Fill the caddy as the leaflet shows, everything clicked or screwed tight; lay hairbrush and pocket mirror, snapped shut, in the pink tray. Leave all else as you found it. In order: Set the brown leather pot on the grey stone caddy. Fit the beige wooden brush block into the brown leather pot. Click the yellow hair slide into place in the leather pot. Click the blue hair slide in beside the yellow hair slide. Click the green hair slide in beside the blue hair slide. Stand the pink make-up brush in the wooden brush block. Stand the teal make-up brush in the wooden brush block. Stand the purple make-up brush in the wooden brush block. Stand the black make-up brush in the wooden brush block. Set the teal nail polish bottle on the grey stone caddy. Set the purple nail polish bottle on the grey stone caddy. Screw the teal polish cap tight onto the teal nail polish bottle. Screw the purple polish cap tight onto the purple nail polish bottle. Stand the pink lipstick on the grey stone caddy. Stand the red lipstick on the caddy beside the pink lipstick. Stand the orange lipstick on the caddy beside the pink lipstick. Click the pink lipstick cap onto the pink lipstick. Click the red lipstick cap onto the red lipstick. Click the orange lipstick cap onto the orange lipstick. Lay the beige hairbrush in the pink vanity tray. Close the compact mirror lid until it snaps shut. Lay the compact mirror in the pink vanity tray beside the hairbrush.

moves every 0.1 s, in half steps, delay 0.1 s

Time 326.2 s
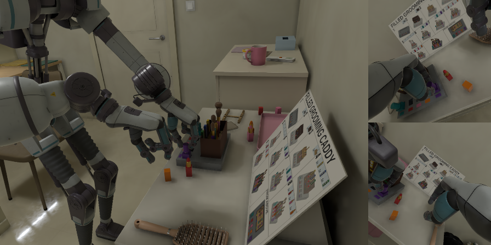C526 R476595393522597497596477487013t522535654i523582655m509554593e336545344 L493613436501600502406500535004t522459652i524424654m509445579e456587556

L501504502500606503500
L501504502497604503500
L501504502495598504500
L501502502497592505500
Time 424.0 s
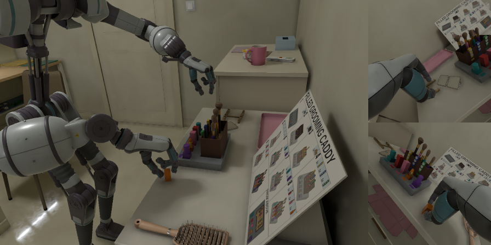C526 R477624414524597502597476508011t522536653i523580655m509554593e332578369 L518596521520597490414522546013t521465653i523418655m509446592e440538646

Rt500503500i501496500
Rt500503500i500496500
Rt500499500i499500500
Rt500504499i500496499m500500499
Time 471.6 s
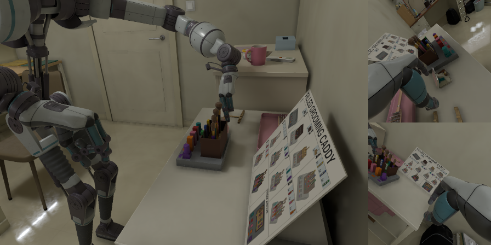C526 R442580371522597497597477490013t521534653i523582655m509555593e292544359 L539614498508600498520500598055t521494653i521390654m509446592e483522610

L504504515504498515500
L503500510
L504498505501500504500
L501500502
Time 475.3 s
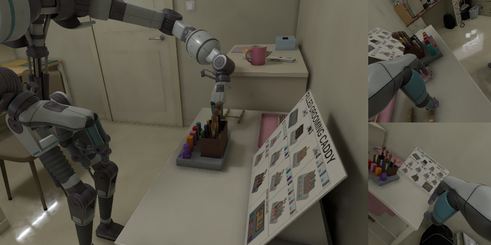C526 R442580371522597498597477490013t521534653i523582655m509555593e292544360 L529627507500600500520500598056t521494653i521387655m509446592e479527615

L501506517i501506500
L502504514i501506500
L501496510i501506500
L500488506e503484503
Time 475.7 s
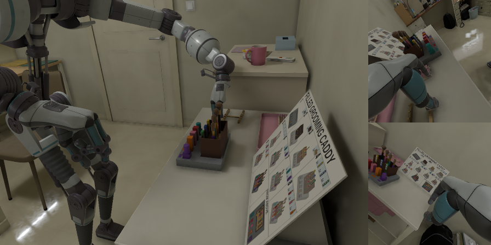C526 R442580371522597498597477490013t521534653i523582655m509555593e292544360 L529627510500600500520500598055t521494653i521390655m509446592e477527617

L500478500i500502500
L502472499i499497500
L499480498i499496500
hold
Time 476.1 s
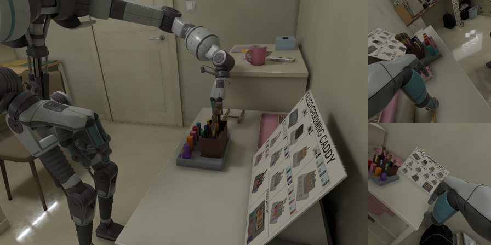C526 R442580371522597498597477490013t521534653i523582655m509555593e292544360 L529622510500600501520499598054t521494653i521393655m509446592e477524618

hold
hold
L499500493498490504500
L497500484495478510500
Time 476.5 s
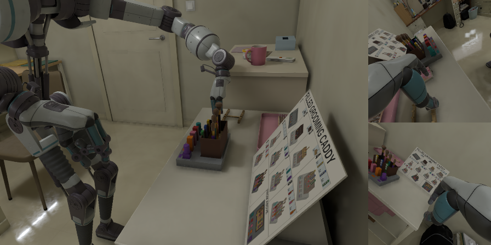C526 R443580371522597498597477490013t521534653i523582655m509555593e292544360 L529622510500600501520499598054t521493653i521391655m509446592e477523618

L495502478496470514500
L493502477496466514500
L495500475494466515500e500496503
L493500477493464514500
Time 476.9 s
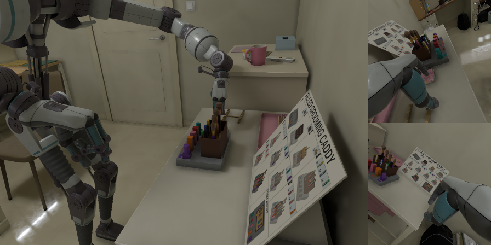C526 R442580371522597498597477490013t521534653i523582655m509555593e292544360 L527622505490599497498503600054t521493653i521391655m509446592e477524618

L494500474493464514500
L492502475494464515500
L493500477494466515500
L492500475493466514500
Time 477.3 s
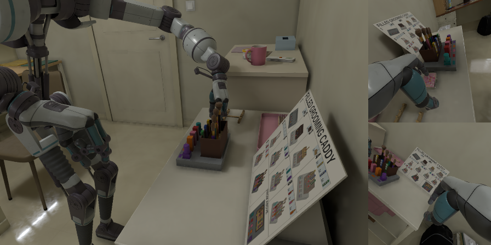C526 R442580371522597498597477490013t521534653i523582655m509555593e292544359 L526622500481598490472505596054t521493653i521391655m509446592e477523618

L492500475493466514500e504486499
L493500477495464512500e507482496
L493500477496464514500e509482495
L489504478494466515500e510486494
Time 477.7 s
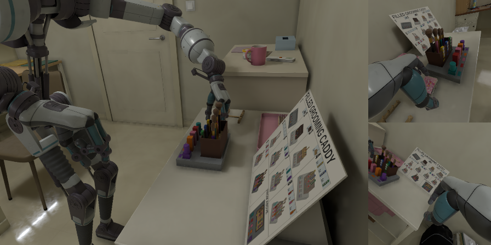C526 R443580371522597497597477490013t521534653i523582655m509555593e292544360 L524622494475595481449504586054t521493653i521391655m509446592e478521618

L492500478495468512500e509486495
L493500480496472511500e506492495
L494500484498476510500e502500496
L495502488496482508500e499506498
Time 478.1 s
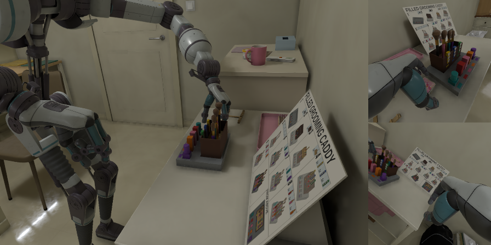C526 R442580371522597497597477490013t521534653i523582655m509555593e292544359 L522622490472592472431501573054t521493653i521391655m509446592e480518617

L498502494498490504500
L500502497
L499500498500498500500
hold
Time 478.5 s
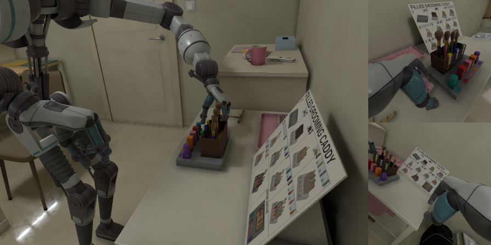C526 R442580371522597497597477490013t521534653i523582655m509555593e292544359 L522622488471591469427500568054t521493653i521391655m509446592e480519617

hold
hold
L500510497
L500522494
L502530493
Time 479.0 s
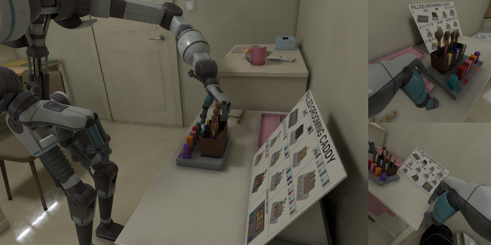C526 R442580371522597498597477490013t521534653i523582655m509555593e292544359 L522622488471591469426500567054t521493653i521391655m509446592e479520617

L503528495
L500524497
L498518501
L499508508
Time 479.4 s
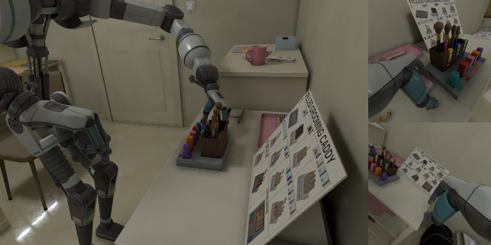C526 R443580371522597498597478490013t521534653i523582655m509555593e292544359 L522628487471591469426499568054t521493653i521391655m509446592e480523614

L499502517
L498500523
L499500524
L499500524e496486514
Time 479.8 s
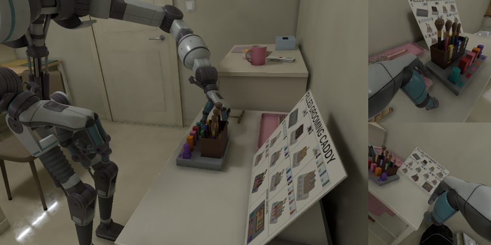C526 R442580371522597498597477490013t521534653i523582655m509555593e292544359 L521629490471591469426500568055t521493653i521391655m509446592e479523616

L498500523e495486512
L498500520e495490512
L499498517e493494511
L498494507e498494507
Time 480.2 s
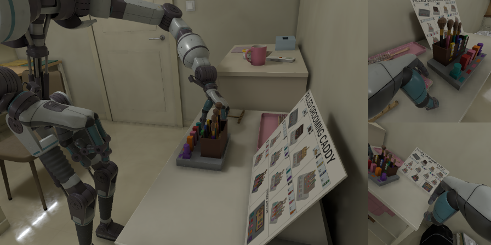C526 R443580371523597497597477490013t521534653i523582655m509555593e292544360 L521629494472591469426500567055t521493653i521391655m509446592e478521618

L500480497
L500474494
L500470497
L502478499
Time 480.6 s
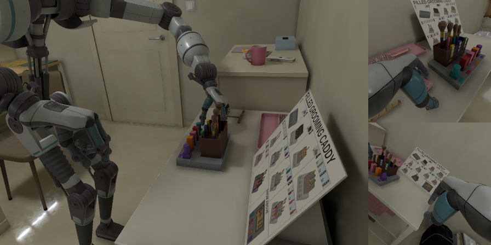C526 R442580371522597498597477490013t521534653i523582655m509555593e292544359 L521625495471591469426500568055t521493653i521391655m509446592e477519620

hold
hold
hold
L500500500502506496500t500502500i500498500
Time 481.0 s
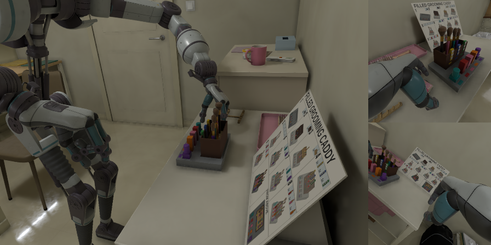C526 R442580371522597498597477490013t521534653i523582655m509555593e292544359 L521623495471591469426500568055t521493653i521391655m509446592e477518621

L503500500504512489500
L506498500506518485500
L506498500506522482500
L507498502509526479500
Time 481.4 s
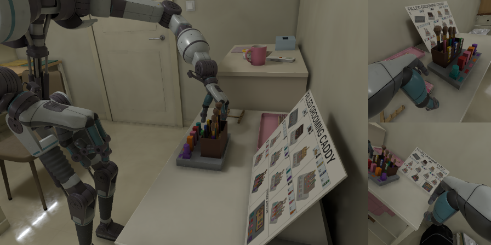C526 R442580371522597497597477490013t521534653i523582655m509555593e292544359 L522623495476594474433503574057t521495653i521389655m509446592e478517620

L505500503509528479500e512484490
L506500500508528478500
L506498500508528478500
L505498503509528477500
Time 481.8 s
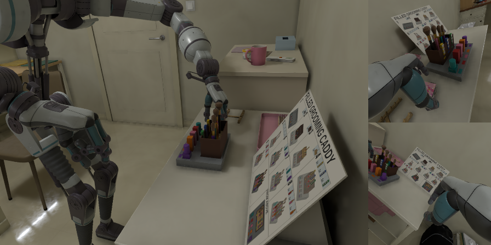C526 R442580371522597498597478490013t521534653i523582655m509555593e292544359 L524623496487598483450508586057t521495653i521389655m509446592e480515618

L507498502509528477500
L505500503510528478500
L505500503509528479500e508486491
L505500503509526479500
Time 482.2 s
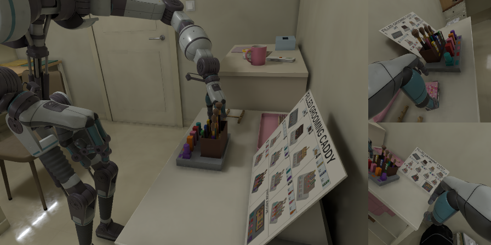C526 R442580371522597497597477490013t521534653i523582655m509555593e292544359 L526623497501600491470509595057t521495653i521389655m509446592e481513617

L507500502508526478500
L504502502509526479500
L505500503509526479500
L504500502507524481500
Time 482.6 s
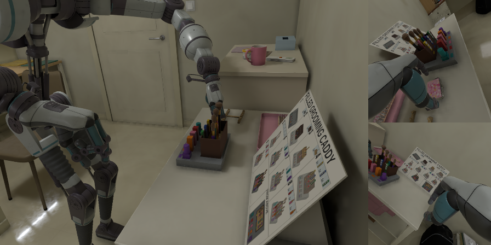C526 R442580371522597498597477490013t521534653i523582655m509555593e292544359 L528623498514599495490506599057t521495653i521389655m509446592e482511616

L503502503507520484500
L503502503506518485500
L503500503505516488500
L503500503504514489500e505490496
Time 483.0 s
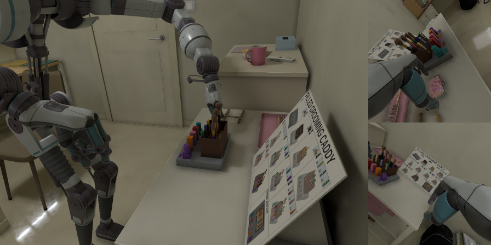C526 R442580371522597498597477490013t521534653i523582655m509555593e292544359 L529624498526597496505502600057t521495653i521389655m509446592e483511615

L503500500504510492500
L503500500502506496500
L500500500502502499500
hold
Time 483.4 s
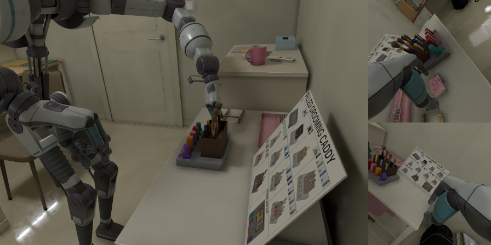C526 R442580371522597498597477490013t521534653i523582655m509555593e292544359 L530623499530595496511500599057t521495653i521389655m509446592e483509614

hold
hold
L499516496
L499530493
L499536496
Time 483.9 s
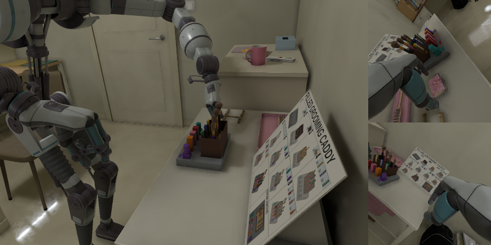C526 R442580371522597497597477490013t521534653i523582655m509555593e292544360 L529625498530595497511500599057t521495653i521389655m509446592e484511613

L503526497
L500514500
hold
L498504501
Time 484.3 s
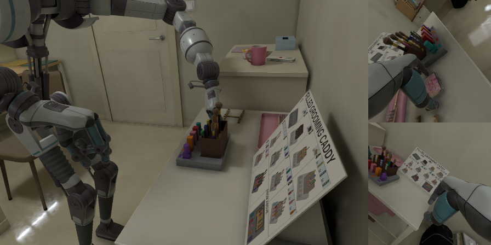C526 R442580371522597497597477490013t521534653i523582655m509555593e292544359 L529630498530595497511500599058t521496653i521389655m509446592e484513612

Lt501500500
Lt501498500i500502500
Lt501495500i500505500
Li501505500
Lt501494500i501506500
Lt501494500i501506500
Lt501494500i500506500
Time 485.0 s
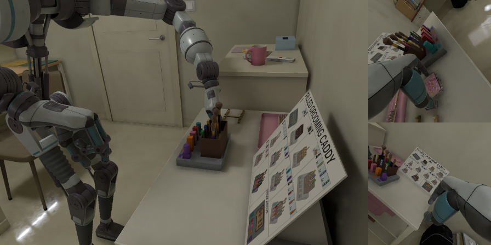C526 R442580371522597498597477490013t521534653i523582655m509555593e292544359 L529630498531595497511500599053t520493653i521393654m509446592e484513612

Lt501494500i500506500
Lt501494500i500506500
Li501506500
Lt502494500i501506500
Lt501497500i501503500
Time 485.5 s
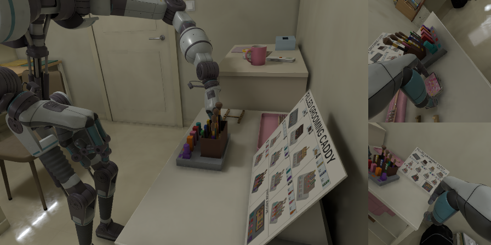C526 R442580371522597498597477490013t521534653i523582655m509555593e292544359 L529630498531595497511500599045t520488653i521398654m509446592e484513612

Lt501493500i501507500m500500498
Lt502488500i502511500m500501496
Lt502487500i502512500
Lt502486499i502513499m500500496
Lm500500496
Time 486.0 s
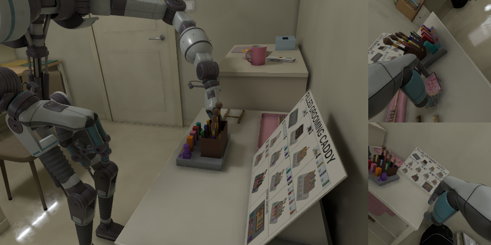C526 R442580371522597498597477490013t521534653i523582655m509555593e292544359 L529629498531595497511500599043t520487653i521399654m509447589e484513612

Lm500500496
Lm500500496
hold
L500500500m500500496
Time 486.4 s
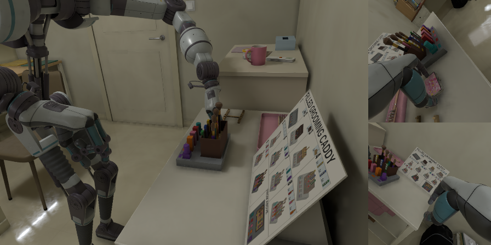C526 R442580371522597498597477490013t521534653i523582655m509555593e292544359 L529629498531595497511500599043t520487653i521399654m509446583e484513612

L500484500
L506464498
L525448484500502500500m500498499
L546450471500506500500e519476473
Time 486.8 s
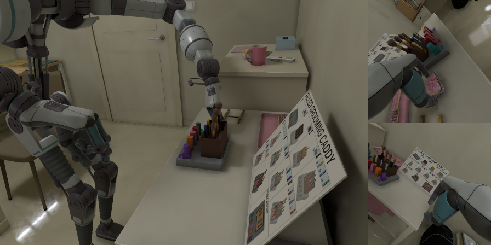C526 R443580371522597498597477490013t521534653i523582655m509555593e292544359 L530625497530595497511500599043t521487653i521400654m509446580e484511613

L571464453500510500500e530496451
L588482443500510500500e531522437
L595494438501512502500e529542426
L599490440500512500500e527542420
